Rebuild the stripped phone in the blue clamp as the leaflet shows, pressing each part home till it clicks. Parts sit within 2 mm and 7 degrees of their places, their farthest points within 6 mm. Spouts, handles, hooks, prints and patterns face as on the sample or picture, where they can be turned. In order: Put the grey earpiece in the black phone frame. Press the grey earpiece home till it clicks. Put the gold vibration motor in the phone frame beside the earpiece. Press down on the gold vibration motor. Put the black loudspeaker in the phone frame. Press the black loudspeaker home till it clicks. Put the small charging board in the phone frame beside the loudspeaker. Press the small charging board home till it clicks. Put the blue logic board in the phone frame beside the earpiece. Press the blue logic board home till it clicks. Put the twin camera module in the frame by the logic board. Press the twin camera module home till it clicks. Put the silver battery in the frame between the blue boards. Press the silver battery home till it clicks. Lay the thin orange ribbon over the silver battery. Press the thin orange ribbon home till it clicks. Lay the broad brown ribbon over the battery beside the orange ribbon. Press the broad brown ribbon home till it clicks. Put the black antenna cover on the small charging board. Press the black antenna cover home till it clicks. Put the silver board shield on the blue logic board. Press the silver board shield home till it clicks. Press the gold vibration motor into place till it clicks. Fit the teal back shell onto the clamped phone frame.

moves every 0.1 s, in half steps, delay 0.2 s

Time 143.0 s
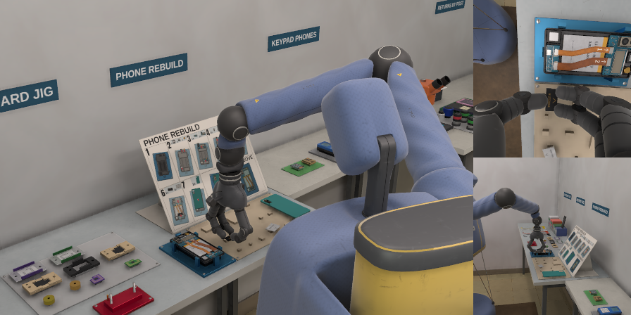C524 R497719613500600500431500573010t500482658i515514660m485514660e598599627

R480518479e479520504
R495512491e496514505
hold
R499496497
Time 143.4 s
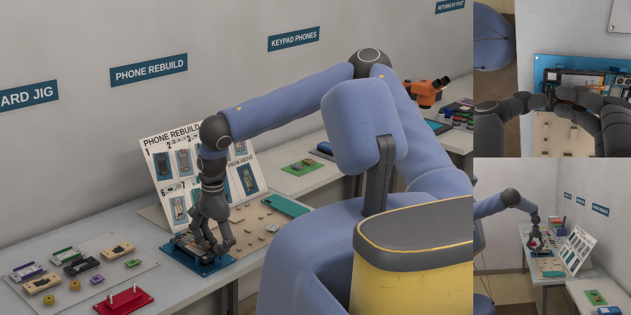C524 R487722603500600500431500573010t500482658i515514660m485514660e587601626

hold
hold
R499502497500502500500
R499504497500506500500
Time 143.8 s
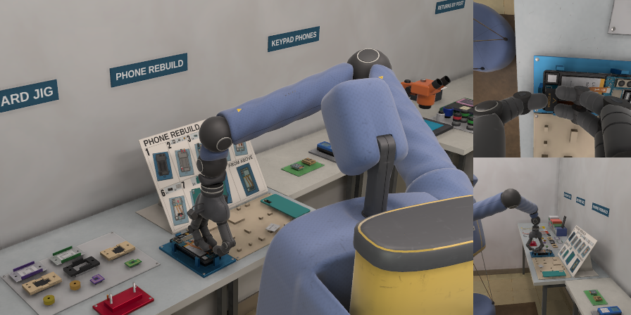C524 R487723603500600500431500572010t500482658i515514660m485514660e587601626

R499504497
R499504497500502500500
Rt500501500i500499500m500499500
Rt500499500i500501500m500501500
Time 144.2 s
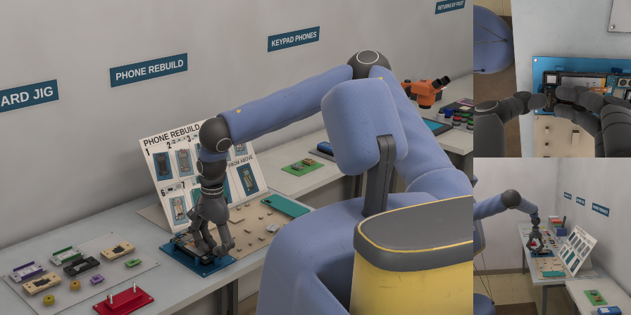C524 R487724603500600500433500574010t500482658i515514660m485514660e587602626

Rt500498500i500503500m500503500
Rt500496500i500504500m500504500
Rt500496500i500506500m500506500
hold
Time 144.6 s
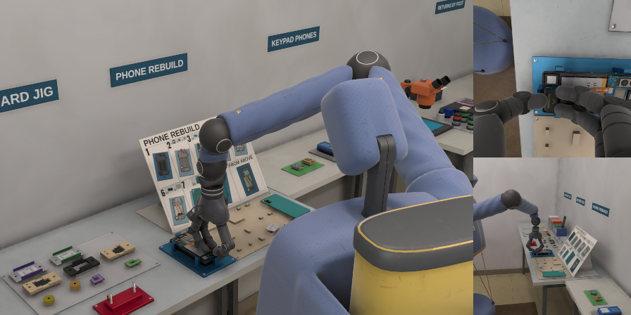C524 R487724603500600500433500575011t500481659i515515660m485515660e587602626

Rt500499500
hold
hold
hold
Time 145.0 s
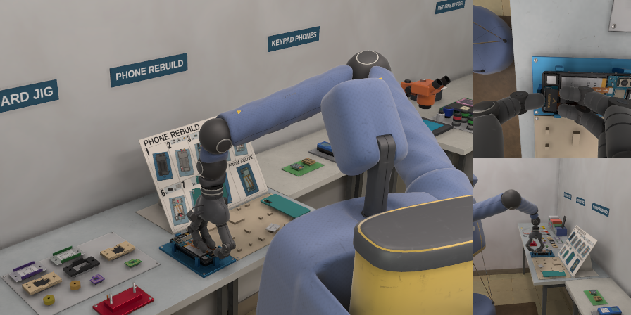C524 R487724603500600500433500575021t500477659i515521660m485521660e587602626

hold
R501496498
R501492498
R510492491500498500500
R518496483500496500500
R519502486500496500500
R513510488500496500500
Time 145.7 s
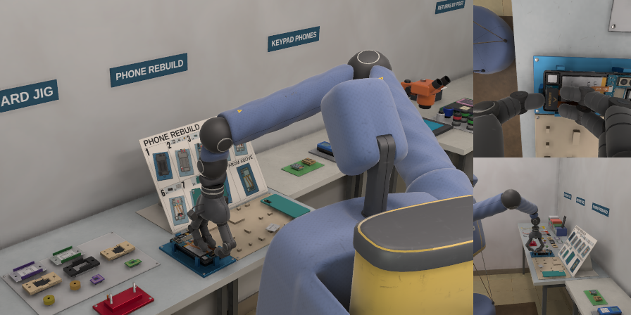C524 R488723602500600500433500574021t500477659i515521660m485521660e588602626

R505516493
R502518496
R502524496
R502528494i500501503m500501503e491516505
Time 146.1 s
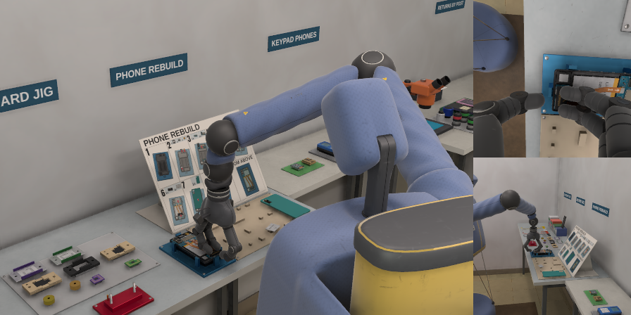C524 R491724601499600500431499572021t500477659i515520659m485520659e590602627

Ri500502504m500502504
R505524493i500503506m500503506
hold
Ri500504507m500503507
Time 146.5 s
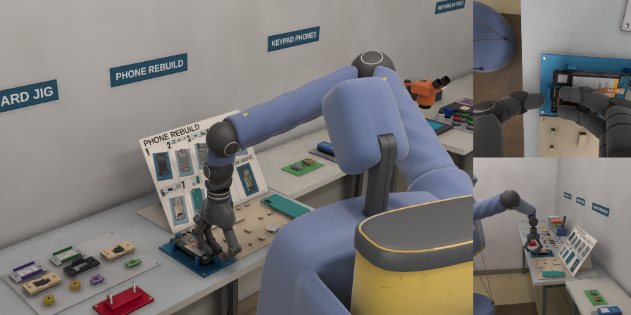C524 R490725601498600501431498572020t500477659i515519656m485520656e590602627

R505522493i500504507
R505512493i500504507m500504507
R504498495i500505507m500504507
R508480501497492497500m500504506
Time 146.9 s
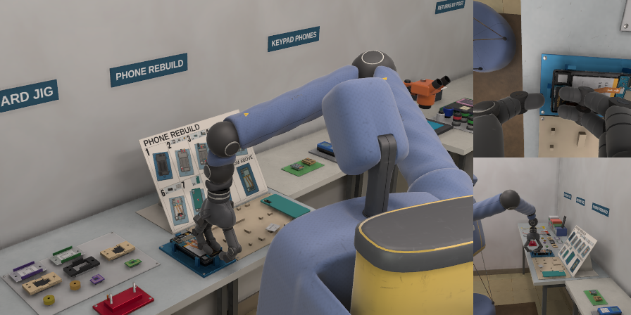C524 R490725601498600501431498572020t500477659i515520658m485520658e590602627

R513466512497484497500t500496500i500508504m500508505
R519468523499476497500t500488500i500514499m500514499e526476493
R525484529500468500500i500510496m500510496e529484497
R526496532500464500500i500506496e532492502
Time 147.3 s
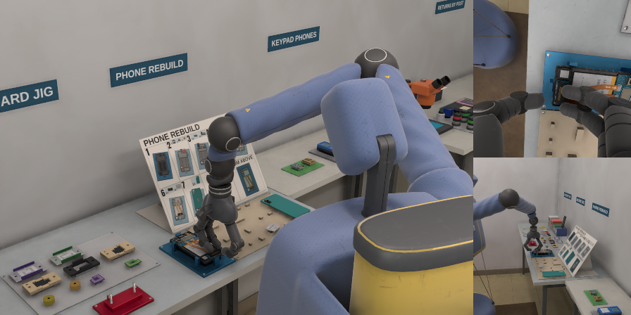C524 R492721602500600500427500568025t500477659i515524664m485524665e593600626

R525498534500464500500m500501497
R525498534501464498500i500500499
R525498534500464500500
R526498532500464500500
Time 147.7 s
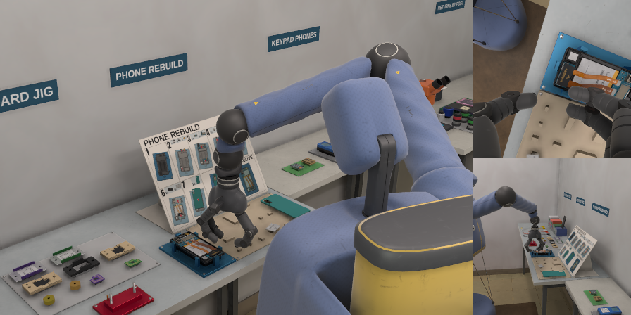C524 R499719610500600499410500544046t500465658i515534660m485534660e601596626

R528498533500464500500e527492498
R526496532500464500500
R525496534503464499500
R525498534503466499500
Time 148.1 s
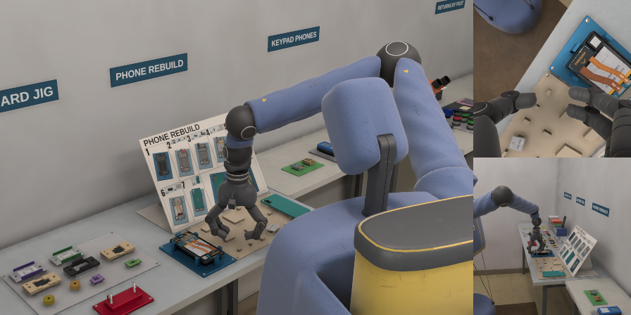C524 R504720617500600499402500521046t500465659i515533660m485533660e606595626

R526498532500466500500
R526498532500464500500
R525498534500464500500e521492496
R527498535500464500500
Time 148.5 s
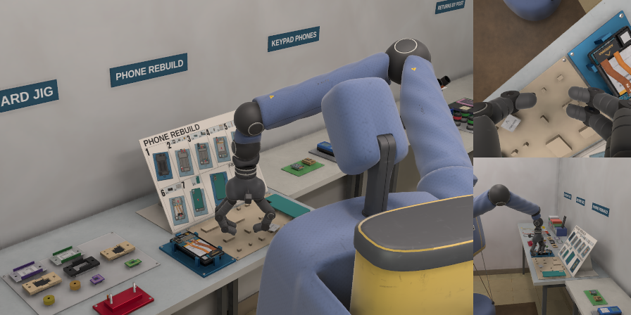C524 R510719625500600499400500493046t500465659i515533660m485533660e612594626

R526496532503464499500
R526498532503464499500
R525498534500464500500
R527498535500464500500
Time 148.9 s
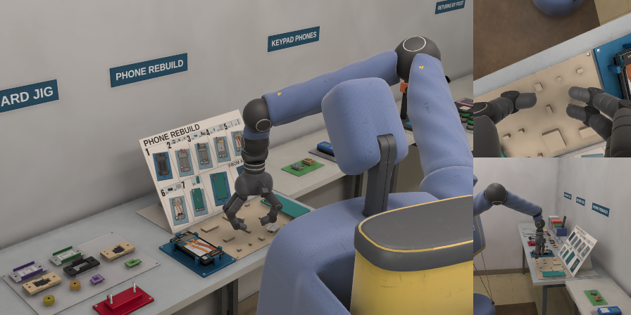C524 R516719633500600499406500466046t500465659i515533660m485533660e617592624

R526496532502466501500e517492494
R526498532502466501500
R526502532501466498500
R526516532501466498500
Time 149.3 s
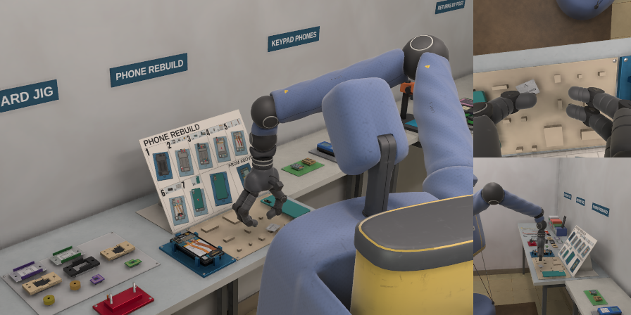C524 R522719641500600499419499442046t500465659i515533660m485533660e622590624

R520528530500470500500e516530515
R513532516500480500500e516548524
R507528505e505542519
R500514500
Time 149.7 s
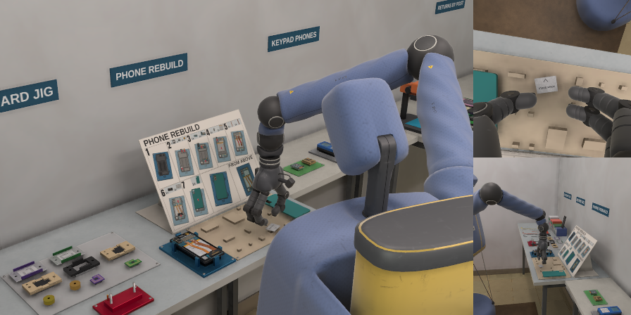C524 R527723648500600499436499423046t500465659i515533660m485533660e625592624

hold
R499496497502500501500
hold
hold
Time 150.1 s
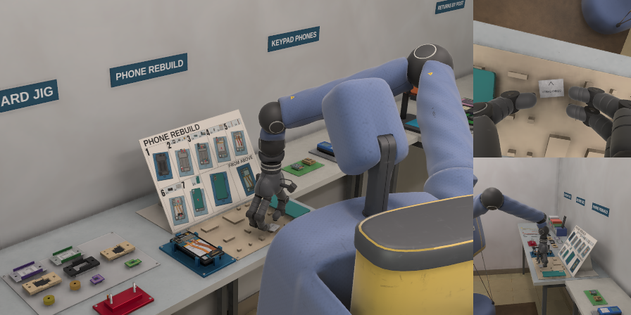C524 R528727649500600499439499421046t500465659i515533660m485533660e626597627

R499502497
R499506497
R501508498
R501508498
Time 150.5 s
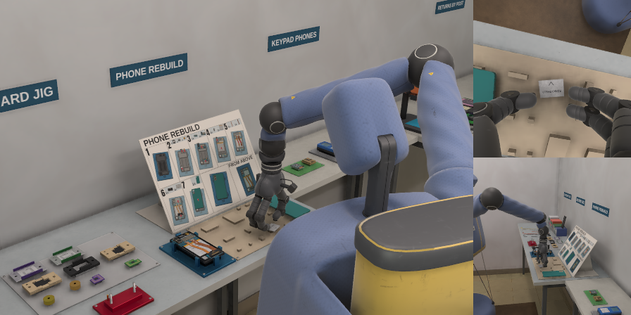C524 R528728649500600499439499421046t500465659i515533660m485533660e626597627

hold
R499500497
Rt500503500i500496500m500496500
Rt500510500i500495500m500495500
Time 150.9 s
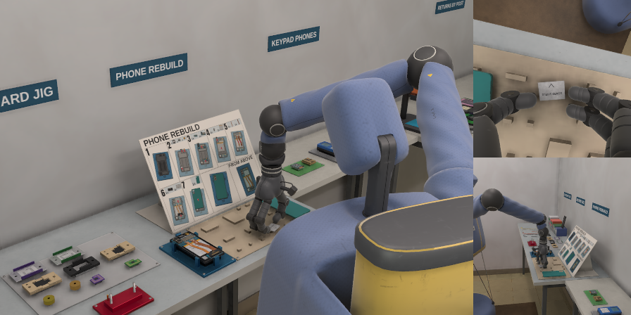C524 R528730649500600499439499421046t500465659i515533660m485533660e626599627

Rt500507500i500495500m500495500
Ri500495500m500495500
Rt500502500i500495500m500495500
Rt500497500i500499500m500501500
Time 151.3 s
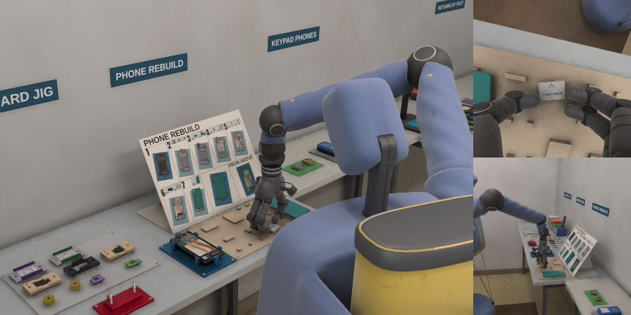C524 R528730649500600499439499421034t500473659i515529660m485529660e626599627

Rt500499499i500499499m500500499
Rt500501498i500498498m500500499
Rt500503499i500497499m500497499
hold
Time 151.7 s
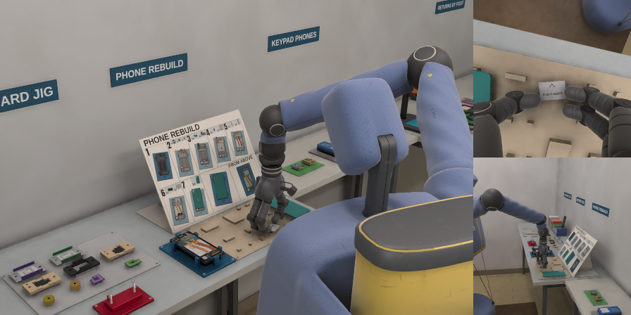C524 R528730649500600499439499421033t500471658i515527660m485527659e626599627

hold
R499484497i500496499
R495468496
R479450489502502501500
R456444480501506498500t500503499m500499500e465472490
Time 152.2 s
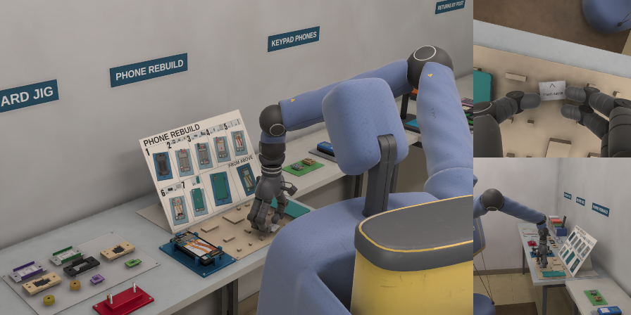C524 R528729649500600499439499421032t500472658i515528660m485524659e626598627

R428460471501510498500e435482495
R405484463500512500500e417500503
R400498459500514500500e410510504
R400498459500514500500e407512501
